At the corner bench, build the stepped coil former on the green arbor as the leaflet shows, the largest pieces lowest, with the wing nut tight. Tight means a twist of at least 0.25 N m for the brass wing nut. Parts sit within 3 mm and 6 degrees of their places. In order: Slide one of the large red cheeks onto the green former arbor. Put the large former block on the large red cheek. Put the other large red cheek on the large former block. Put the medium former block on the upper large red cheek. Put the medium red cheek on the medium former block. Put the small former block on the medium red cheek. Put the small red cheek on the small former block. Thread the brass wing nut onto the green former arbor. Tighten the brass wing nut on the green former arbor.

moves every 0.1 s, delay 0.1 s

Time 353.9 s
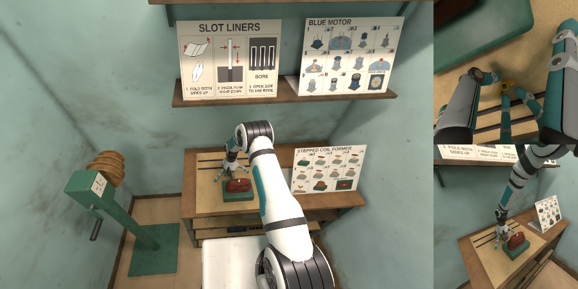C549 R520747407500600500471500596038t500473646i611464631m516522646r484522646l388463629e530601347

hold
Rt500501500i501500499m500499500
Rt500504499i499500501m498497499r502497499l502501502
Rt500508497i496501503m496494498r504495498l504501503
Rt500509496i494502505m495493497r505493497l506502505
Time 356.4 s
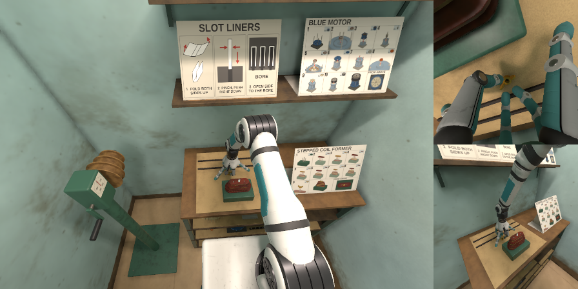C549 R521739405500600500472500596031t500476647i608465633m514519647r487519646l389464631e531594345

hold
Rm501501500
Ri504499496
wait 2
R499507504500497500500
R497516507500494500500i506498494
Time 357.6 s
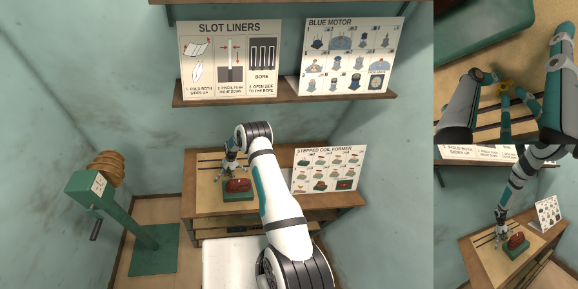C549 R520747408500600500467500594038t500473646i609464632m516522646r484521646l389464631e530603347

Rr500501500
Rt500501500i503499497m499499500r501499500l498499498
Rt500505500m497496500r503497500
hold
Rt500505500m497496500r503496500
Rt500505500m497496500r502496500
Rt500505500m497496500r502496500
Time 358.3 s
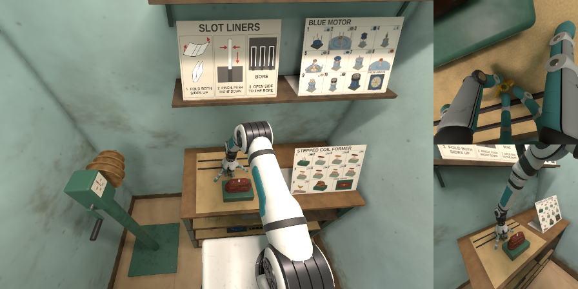C549 R520747408500600500467500594027t500479647i609465632m512517647r488517646l388464630e530603347

Rt500505500m497496500r503496500
Rt500505500m497496500r503496500
Rt500505500m497496500r503496500
Rt500500499m497496500r500500499
Rt500503498m499498498r502498498
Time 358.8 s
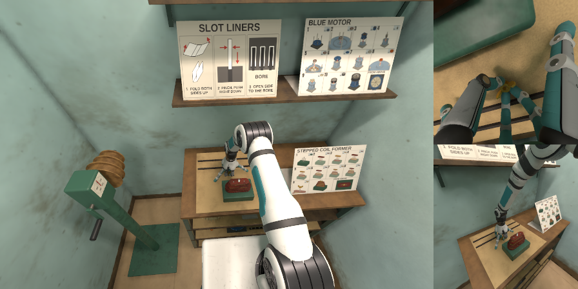C549 R520746408500600500467500594017t500484647i610465632m509513647r490514647l388464630e530602347

Rt500507496i502499498m497496497r504495497l501500501
Rt500512494i498500502m495494495r506492495l504501504
Rt500512494i495502504m495493495r506491495l507502506
Ri494502505l507502506
Ri494502505r505491495l506502505
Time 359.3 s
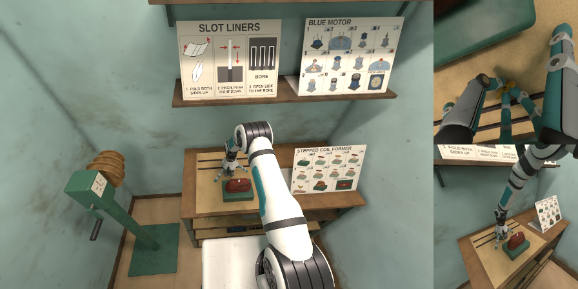C549 R520747408500600500467500594015t500485646i605466636m508512646r491514646l394465635e530603347

Ri494502504l505502504
hold
Rl503501502
Ri496501503
Ri495502503
Ri496501502l502501501
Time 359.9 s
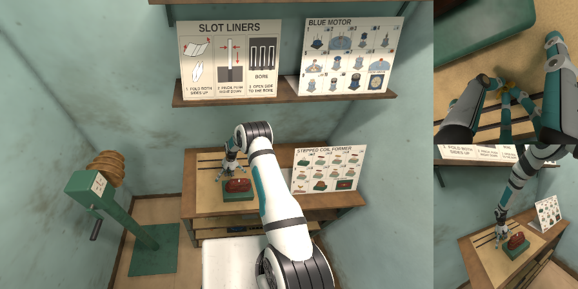C549 R520747408500600500467500594015t500485646i598468641m508512646r491514646l400468640e530603347

Ri500500499l503501502
R501498499i499500500r504490495l504501502
R501489498i496501502l504501502
R501477497t500509495i495502503m496494497r504492496
R504464490500503500500t500508496i495502502m497496498r504493497l503501502
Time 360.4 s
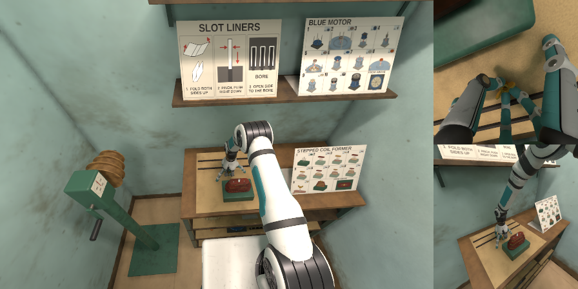C549 R520745407500600500467500594015t500485646i594469643m508512646r490513646l405469642e530601346

R507455481500505500500l503501502
R509449473500507500500m497495497r504492496
R511448468500507500500t500509495m496494496r505491495l501500500
R512448465499507500500t500510495m496493496
R513450463499507500500t500511494r505490494
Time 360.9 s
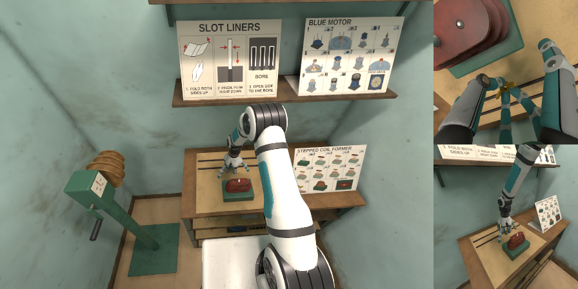C549 R523722397500600501476499597016t500485646i589471645m508512646r490514647l408470644e532577337

R513459462499508500500l502501501
R514471462499508500500
R512489467499507500500
R509502473499507500500
R506505485
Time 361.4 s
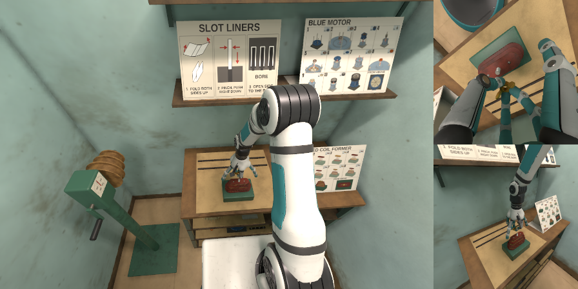C549 R529704379500600501489499599015t500485646i589471645m508512646r490513646l410471645e536557322

R503502494
hold
hold
hold
R500500499501500499500
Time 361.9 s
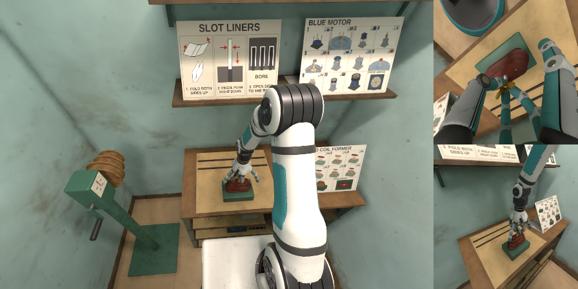C549 R530706374500600500493500600015t500485646i589471645m508512646r490513646l410471645e537556321

R499501498
R499502497501500498500
R499502497501500498500
R500503498
R501504499
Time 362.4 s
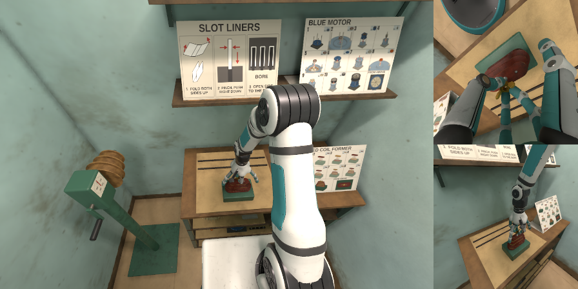C549 R530708374503600501493499600015t500485646i589471645m508512646r490513646l410471645e535557322

R501505499
R501505499
R501505499
R501505499
R501505499
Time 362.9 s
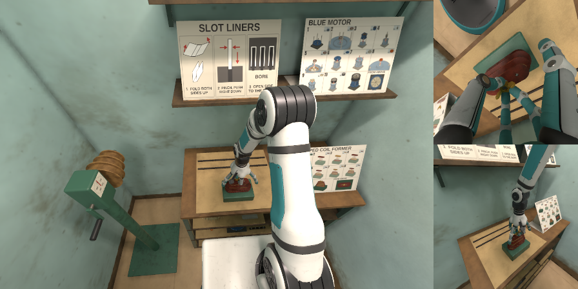C549 R530711374503600501493499600015t500485646i589471645m508512646r490513646l410471645e535559324

R501504499
R501502499
hold
hold
R501500500t500506497m498497498r503495497
R502499501t500500501m500499500r500499500
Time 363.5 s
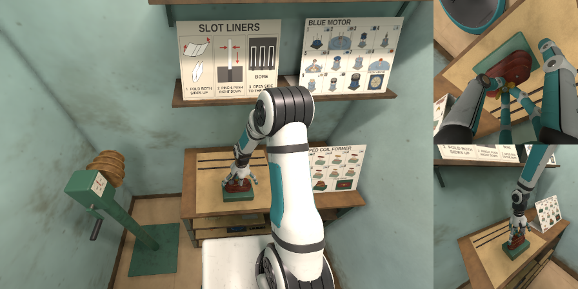C549 R530712374503600501493499600015t500485646i589471645m508512646r490513646l410471645e535560325

R502498501500500501500t500499500m500501500r500501500
R502497502m500501500r499501500
R502497502500500501500t500500499m500501500r499501500
R502497502500500501500t500500499i502499499m501502500r499502500l499500499
R502497502500500501500t500497498i503499499m504505500r497504500l497499499
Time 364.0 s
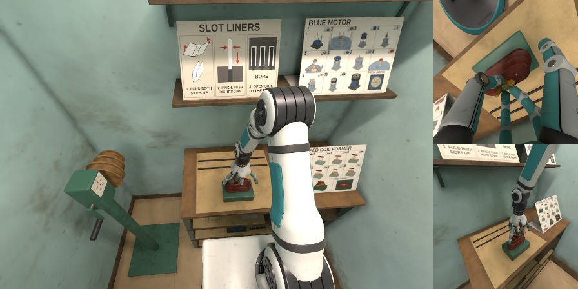C549 R530711375501600501493499600020t500480648i589471645m509513646r489514647l410471645e536560325

R503496502500500501500t500494498i513496493m506507500r495507500l487496493
R503496502500500501500t500490498i516495491m507509501r494509500l487496492
R501497502t500488498i515495490m507509500r494508500l486495490
R492498503t500494500i511496491m505506500l492497493
R484499506t500499501i505498496m503504500l492497493
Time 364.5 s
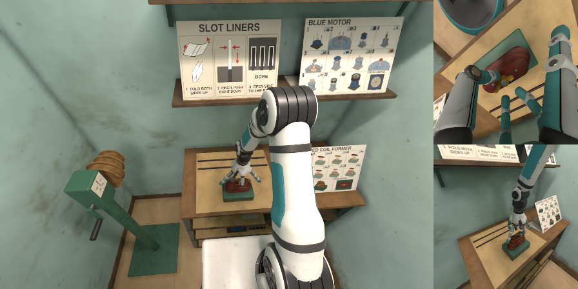C549 R529710376500600501493499600046t500467645i607465635m517524646r482524646l395466636e535560324

R484499512i506498495l496499496
R489499517i506498494l497499497
R500500520500500501500i503499497l496499496
R509500521t500503499i503499497
R518499515t500504499i502499498
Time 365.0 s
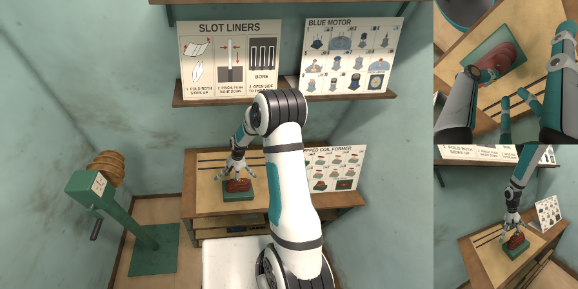C549 R525710384500600500493500600049t500465647i610464632m519525646r481525646l395466636e533563327

R523499506t500505499i503499497
R524499495
R521499486t500503499
R513500478
R503500475t500498500
